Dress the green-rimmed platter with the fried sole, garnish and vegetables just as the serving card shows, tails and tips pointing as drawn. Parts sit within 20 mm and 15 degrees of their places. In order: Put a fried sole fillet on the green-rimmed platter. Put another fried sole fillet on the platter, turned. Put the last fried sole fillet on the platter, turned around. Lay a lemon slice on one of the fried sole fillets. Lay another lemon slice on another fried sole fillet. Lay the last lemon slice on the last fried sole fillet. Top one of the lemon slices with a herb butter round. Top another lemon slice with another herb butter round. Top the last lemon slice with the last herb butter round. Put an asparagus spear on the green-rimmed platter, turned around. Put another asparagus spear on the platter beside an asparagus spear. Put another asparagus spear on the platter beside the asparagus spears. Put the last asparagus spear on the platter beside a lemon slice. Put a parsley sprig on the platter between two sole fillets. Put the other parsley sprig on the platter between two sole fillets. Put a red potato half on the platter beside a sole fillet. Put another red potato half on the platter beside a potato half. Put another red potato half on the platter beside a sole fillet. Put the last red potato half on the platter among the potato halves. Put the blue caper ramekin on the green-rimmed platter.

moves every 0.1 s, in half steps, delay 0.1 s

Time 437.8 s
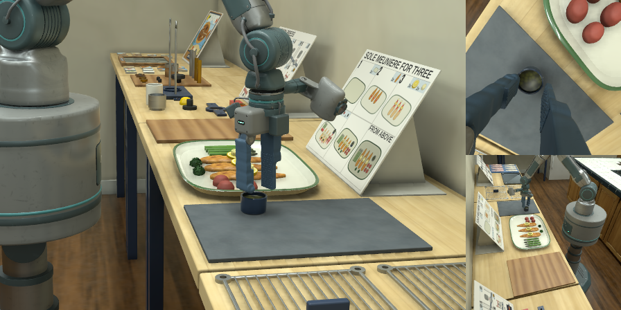C514 R519591562504600503577495564040e463451585

R496502507
R496502507
R496504507
R497520505
R498534503
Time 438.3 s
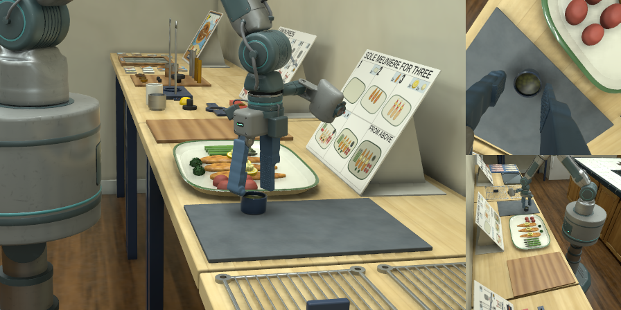C514 R518596564504600503577495564060e465453585

R499536502
R497530501
R497516501
hold
hold
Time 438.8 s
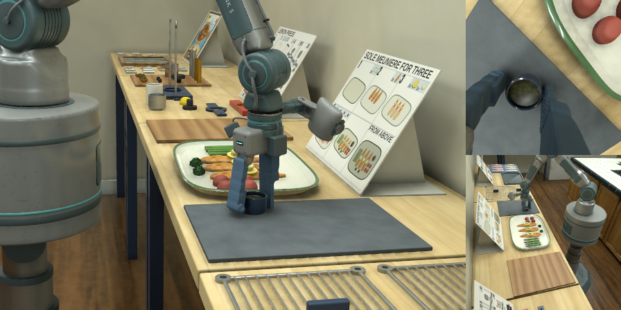C514 R519601564504600503577495564060e468457584

hold
hold
R497496501500500500483
hold
hold
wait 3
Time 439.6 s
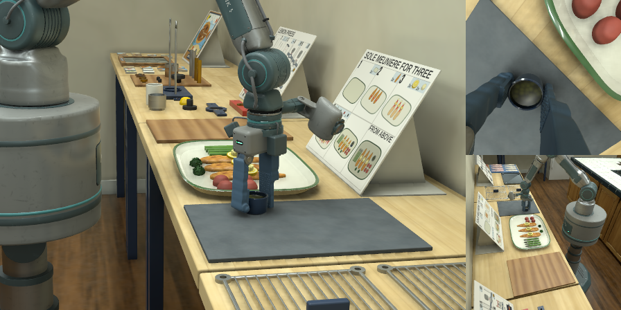C514 R518601564504600503577495564049e468457584

R499498502500500500492
hold
hold
hold
R497478508500496500500
R499460519500490500500
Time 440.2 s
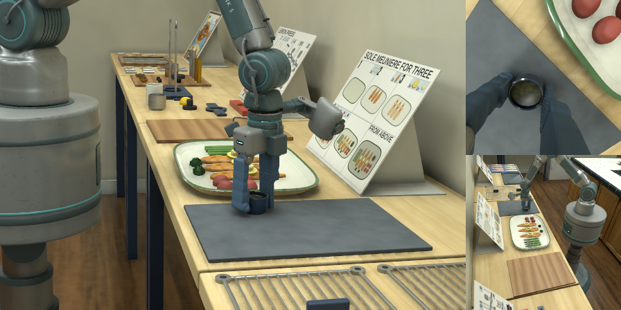C514 R519601564504600503577495564048e467456584

R503454546500472500500
R508462575500454500500
R512474595500442500500
R513486605500436500500
R513494606503434500500
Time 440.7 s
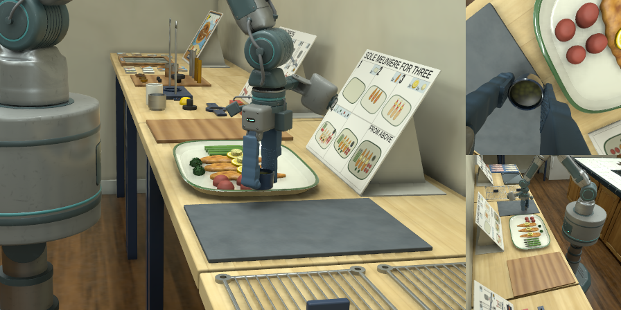C514 R521592581502600503547496588048e466450597

R513500603503436501500
R511506595502440499500
R512512586502446499500
R509520567502458500500
R505530548502472500500
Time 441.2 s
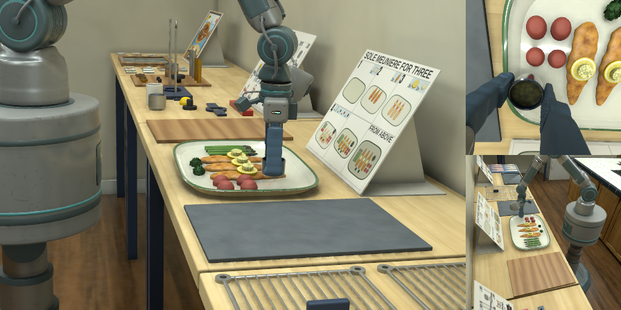C514 R525594607500600505493495600048e471452610

R500532524502486500500
R500526508
R498514500
hold
hold
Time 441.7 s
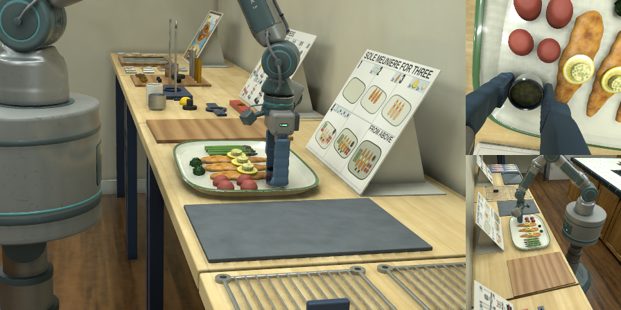C514 R526601611499600506483494598048e474456611

R498496502
R498498502498500500510
R498496502498498500508
hold
R498496500500500498500
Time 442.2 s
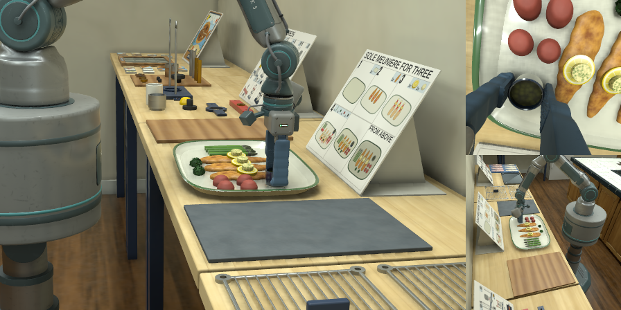C514 R526601611499600505483495598056e474456612

hold
hold
R498492502
R498474502
R498452502
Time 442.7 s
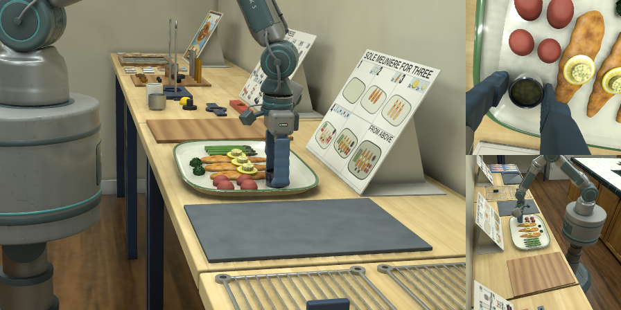C514 R526599611499600505483495598056e473455612

R496424500
R496406500
R496394498
R496394498
R494402494
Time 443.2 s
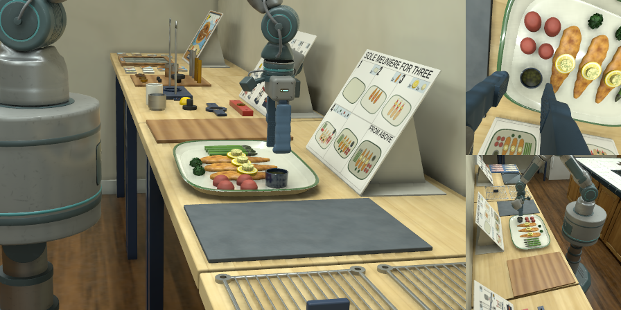C514 R525575611500600505483495598056e459441612

R493414487
R491434479
R490456475
R493480482
R496492494
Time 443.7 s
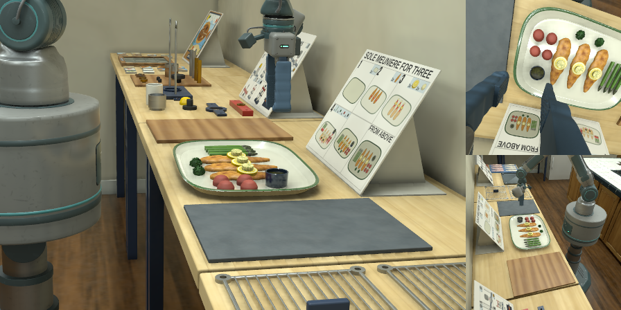C514 R524560605500600505483495598057e450435611

R498498502
hold
hold
hold
hold
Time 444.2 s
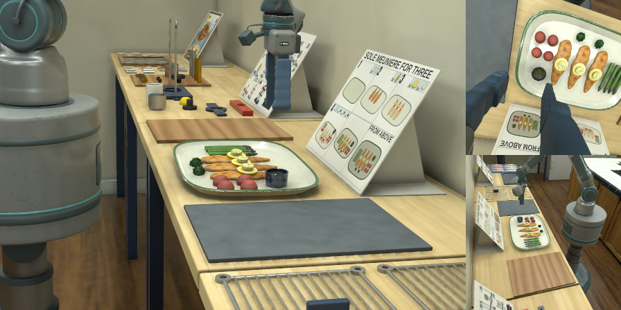C514 R524560605499600505483495598056e451435611

hold
hold
hold
hold
hold
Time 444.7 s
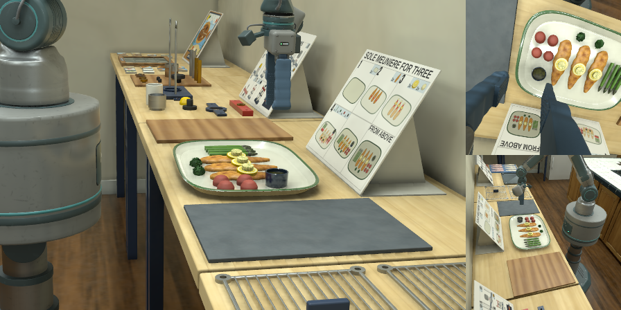C514 R524560605499600505483495598056e451435611

done
